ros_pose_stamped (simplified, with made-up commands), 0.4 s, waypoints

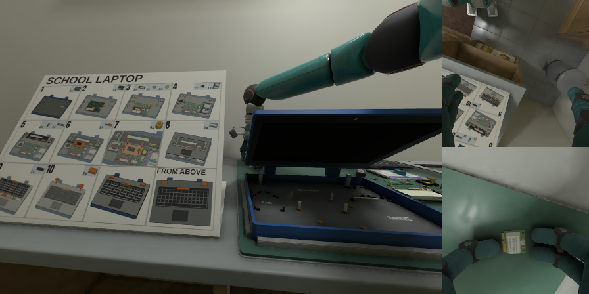R 637 -255 5, 0 -1 -100, 100 0 0, 35, tips 0 -27 129, 12 25 130, -12 25 130. L 366 343 241, 0 0 -100, 1 100 0, 126, tips 0 75 145, 12 -74 147, -12 -74 147. Base. Camera 188 -24 164, 95 -25 -18, -25 -97 0
right_pose: {position: {x: 0.6368, y: -0.2551, z: 0.0054}, orientation: {x: 0.706, y: 0.708, z: -0.003, w: 0.002}}
right_gripper: {position: 0.0346}
right_thumb: {thumb_x: 0.0000, thumb_y: -0.0266, thumb_z: 0.1292}
right_index: {index_x: 0.0115, index_y: 0.0252, index_z: 0.1302}
right_middle: {middle_x: -0.0115, middle_y: 0.0251, middle_z: 0.1304}
left_pose: {position: {x: 0.3661, y: 0.3429, z: 0.2410}, orientation: {x: 0.003, y: 1.000, z: -0.001, w: 0.002}}
left_gripper: {position: 0.1261}
left_thumb: {thumb_x: 0.0000, thumb_y: 0.0751, thumb_z: 0.1455}
left_index: {index_x: 0.0115, index_y: -0.0740, index_z: 0.1466}
left_middle: {middle_x: -0.0115, middle_y: -0.0740, middle_z: 0.1466}
base: {forward: 0.0000, left: 0.0000, turn_left: 0.000}

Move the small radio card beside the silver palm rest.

right_pose: {position: {x: 0.6367, y: -0.2552, z: 0.0050}, orientation: {x: 0.706, y: 0.708, z: -0.004, w: 0.002}}
right_gripper: {position: 0.0250}
right_thumb: {thumb_x: 0.0000, thumb_y: -0.0215, thumb_z: 0.1293}
right_index: {index_x: 0.0115, index_y: 0.0204, index_z: 0.1304}
right_middle: {middle_x: -0.0115, middle_y: 0.0203, middle_z: 0.1307}
left_pose: {position: {x: 0.3660, y: 0.3429, z: 0.2415}, orientation: {x: 0.003, y: 1.000, z: -0.001, w: 0.002}}
base: {forward: 0.0000, left: -0.0002, turn_left: 0.000}
